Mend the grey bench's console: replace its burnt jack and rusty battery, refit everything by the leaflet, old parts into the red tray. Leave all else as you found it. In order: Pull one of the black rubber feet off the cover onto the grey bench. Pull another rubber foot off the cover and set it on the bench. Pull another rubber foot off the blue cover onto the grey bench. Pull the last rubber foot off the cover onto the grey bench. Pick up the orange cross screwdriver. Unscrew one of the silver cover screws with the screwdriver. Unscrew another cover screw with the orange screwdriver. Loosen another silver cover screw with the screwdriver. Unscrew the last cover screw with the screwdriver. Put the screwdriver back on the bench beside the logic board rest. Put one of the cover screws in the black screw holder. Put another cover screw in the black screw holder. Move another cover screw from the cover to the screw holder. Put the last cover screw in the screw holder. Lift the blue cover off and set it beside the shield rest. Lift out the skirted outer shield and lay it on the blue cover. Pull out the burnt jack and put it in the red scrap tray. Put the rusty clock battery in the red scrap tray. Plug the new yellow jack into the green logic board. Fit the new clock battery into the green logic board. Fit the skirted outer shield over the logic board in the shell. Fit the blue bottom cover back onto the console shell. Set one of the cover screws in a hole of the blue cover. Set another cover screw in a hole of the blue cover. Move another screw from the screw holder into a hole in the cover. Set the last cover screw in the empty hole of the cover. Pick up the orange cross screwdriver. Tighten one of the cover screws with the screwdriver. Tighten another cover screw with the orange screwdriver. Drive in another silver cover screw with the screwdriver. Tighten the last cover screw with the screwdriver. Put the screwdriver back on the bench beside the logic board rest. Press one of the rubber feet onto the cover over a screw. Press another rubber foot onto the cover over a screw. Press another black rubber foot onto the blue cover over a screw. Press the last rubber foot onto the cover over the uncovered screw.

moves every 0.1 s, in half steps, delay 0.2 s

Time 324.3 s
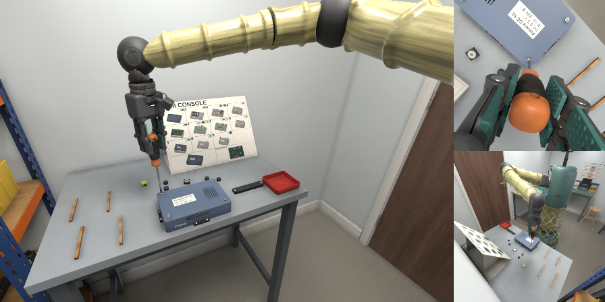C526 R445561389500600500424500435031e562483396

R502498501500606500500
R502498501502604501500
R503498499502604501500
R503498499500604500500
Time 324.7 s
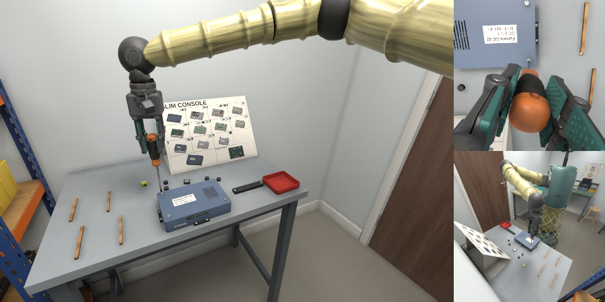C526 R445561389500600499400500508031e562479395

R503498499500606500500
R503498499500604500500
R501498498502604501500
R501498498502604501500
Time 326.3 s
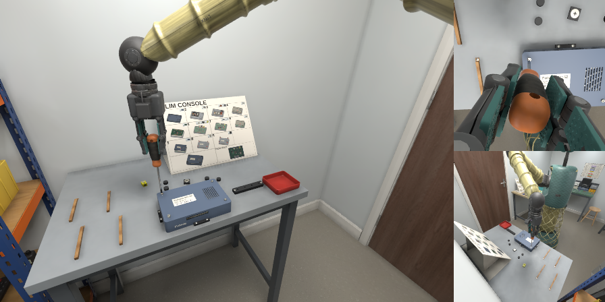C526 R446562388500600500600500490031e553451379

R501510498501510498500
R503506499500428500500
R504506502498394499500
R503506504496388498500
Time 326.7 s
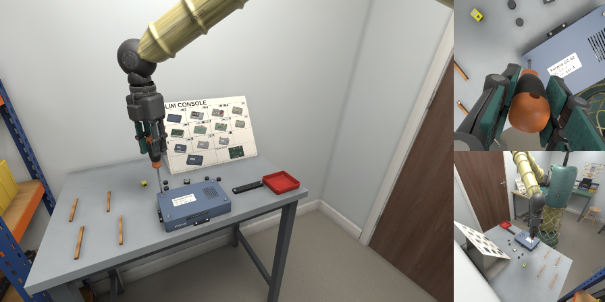C526 R445563388500600502597500477031e551450377

R502506501498388499500
R502506501498388499500
R502506501498388499500
R503506504496388498500
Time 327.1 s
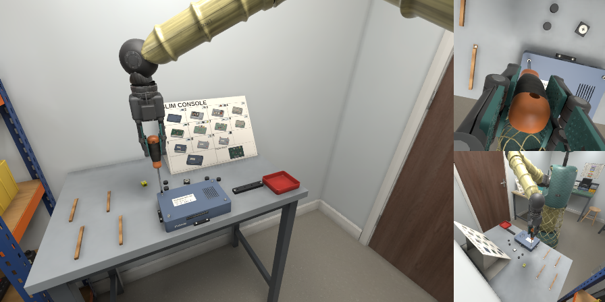C526 R446563388499600502584500555031e556458384

R501506503498390499500
R501508503498390499500
R499508502498392499500
R499508502498392499500
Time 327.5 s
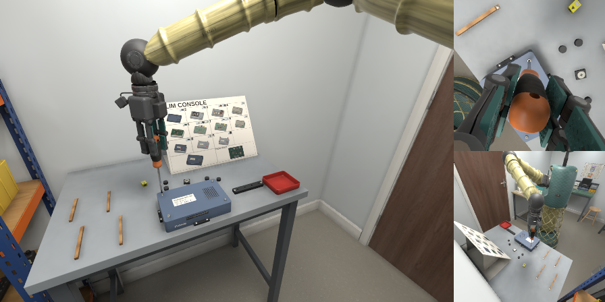C526 R446563389499600500528500596031e559464388

R499508502500394500500
R500506500500394500500
R499506502500394500500
R499508502498392499500
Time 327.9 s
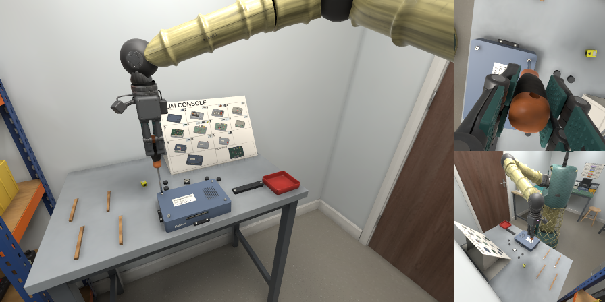C526 R446563389500600500444500583031e561472392

R499508502498392499500
R499508502500394500500
R497508501500394500500
R497508501500394500500
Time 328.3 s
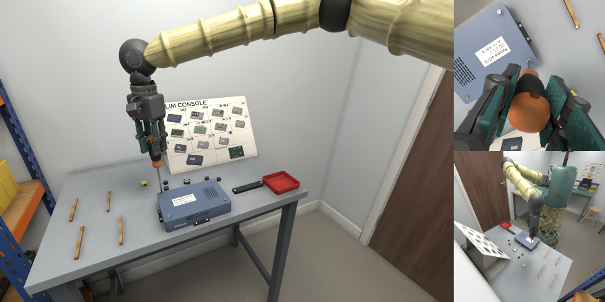C526 R445562389500600500402500520031e561477394

R498508499499392502500
R498508499499392502500
R498508499499392502500
R498508499497394501500
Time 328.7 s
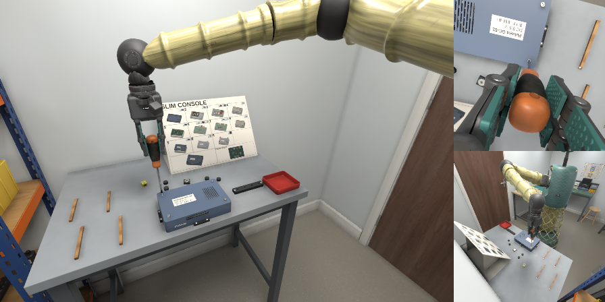C526 R445562389501600500416501446031e561481395

R500508500497396501500e510536512
R500508500496406503500e511538513
R500508500496444503500
hold
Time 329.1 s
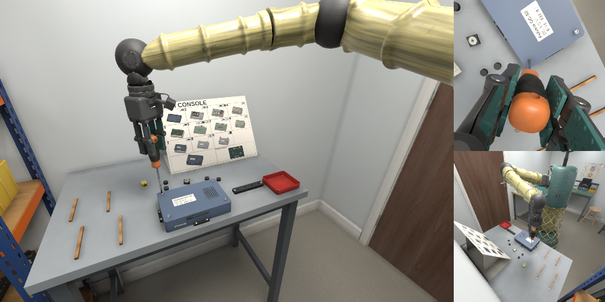C526 R445562389502600501474501403031e562486396

R498508499499494502500
hold
hold
R499498502498520504500
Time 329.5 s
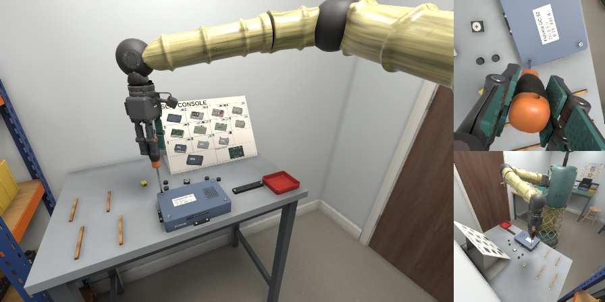C526 R445562389502600501483501401031e562486397

R499490502499546502500
R497488501499572502500
R500492500501592503500
R502496501502602501500
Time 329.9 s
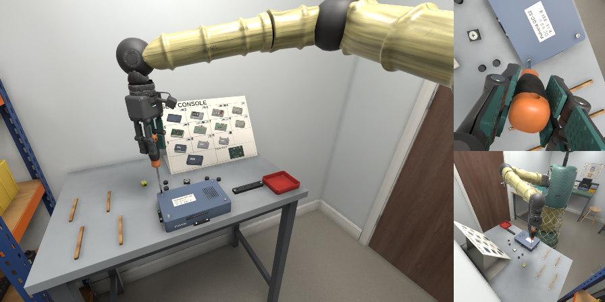C526 R445561389501600500454500411031e562485396

R501498503500606500500
R501500503500606500500
R502498501500604500500
R502496501502604501500
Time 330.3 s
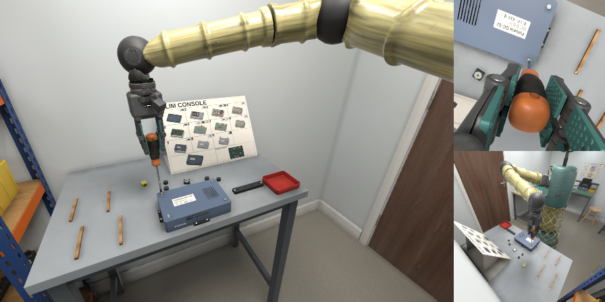C526 R445561389500600499405500470031e562481395

R503498499502606501500
R503498499500604500500
R503498499500604500500
R503500499500606500500
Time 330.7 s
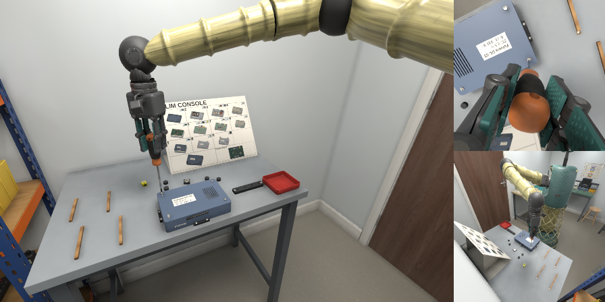C526 R445561390500600499411500545031e562477394

R501498498502606501500
R501498498502604501500e498480492
R502498496500604500500
R502500496500604500500
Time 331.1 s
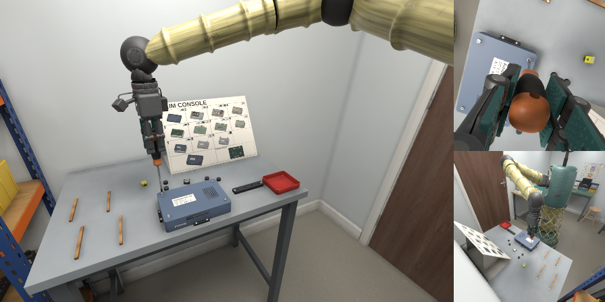C526 R446561390499600500469500595031e562472392

R501500498500604500500
R502498496502604501500
R500498496502604501500
R500498496500604500500
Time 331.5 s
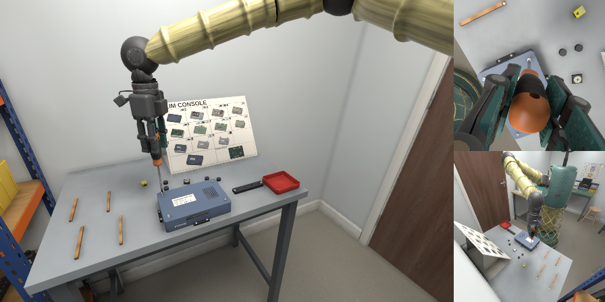C526 R446561389499600500544500590031e560466389

R499498497500604500500e478446465
R499498497500606500500e471436457
R499496497503608499500
R499500497503610499500
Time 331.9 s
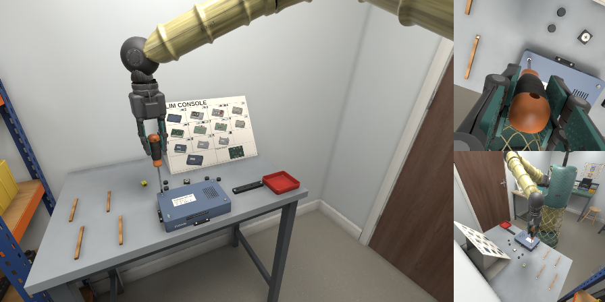C526 R446561389499600500595501532031e556456383

R498508499502610501500
R497514501500596500500
R498510499500520500500
R501506498501436498500
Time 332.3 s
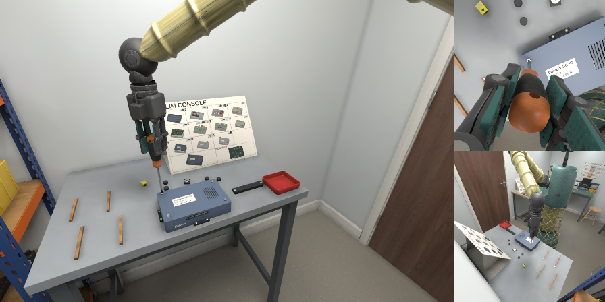C526 R446563389500600501590501456031e551449376

R504506500498394499500
R504506502496388498500
R504506502498388499500
R502506501498388499500
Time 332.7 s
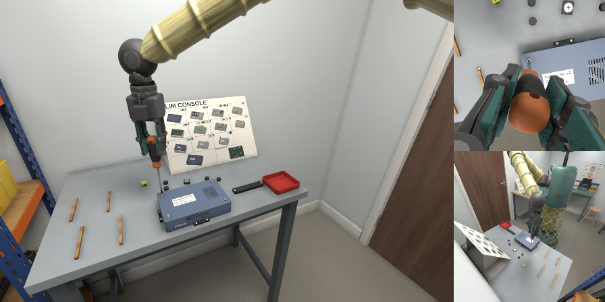C526 R446562388499600501599500515031e555455382

R502506501498388499500
R501506503498388499500
R501506503496390498500
R501506503499390497500
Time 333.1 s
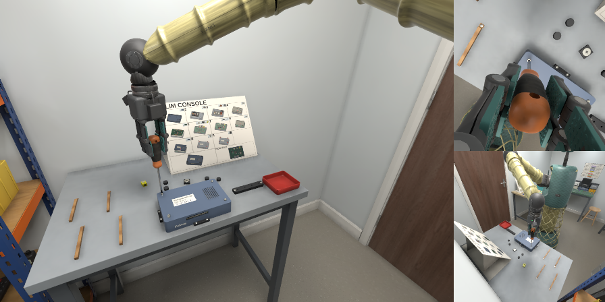C526 R446562389499600501557500582031e559463387

R501506503499392497500
R501506503498392499500
R499508502498394499500
R499508502501392498500
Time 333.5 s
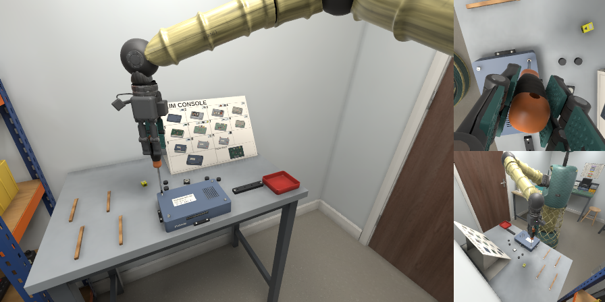C526 R446562389499600500482500598031e561470391

R497508501501394498500
R499508502498394499500
R499508502498392499500
R499508502500392500500
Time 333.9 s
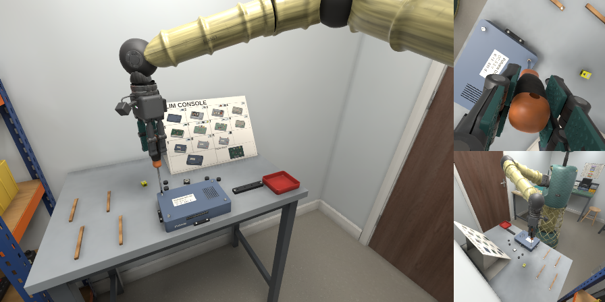C526 R445562389500600500418500557031e561475393

R497508501500394500500
R497508501500394500500
R498508499500392500500
R498508499499392502500
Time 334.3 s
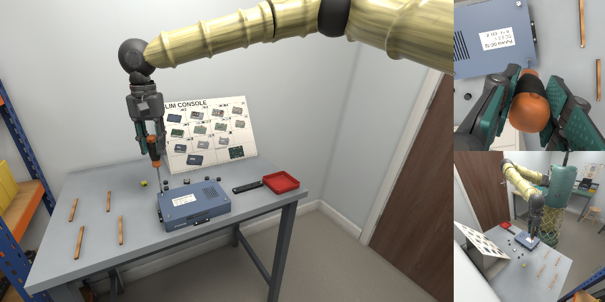C526 R445562389501600500401501484031e561479395

R498508499499394502500
R498508499497394501500
R498508499497396501500e508536511
R499508497497404501500e508536511
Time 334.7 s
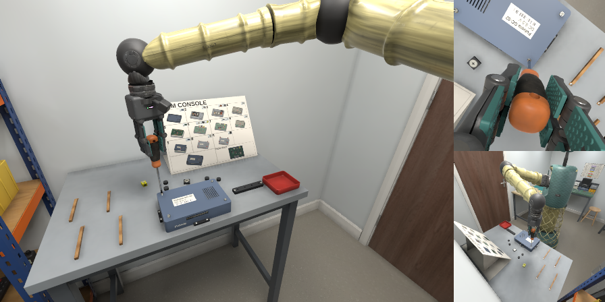C526 R445562389501600501434501425031e562482395

R501508498498438504500
R500508500498476504500
hold
hold
